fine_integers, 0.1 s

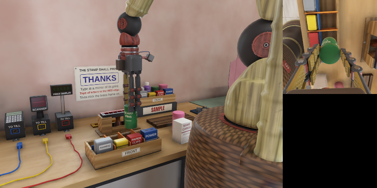R 435 55 978, 1 -3 -100, 95 -32 2, 46. Camera -69 573 1179, 64 -74 -22, -75 -66 1
43529,5455,97750,25338,18085,-97,4594

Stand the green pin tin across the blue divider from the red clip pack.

43809,6450,96314,25406,18112,42,4254
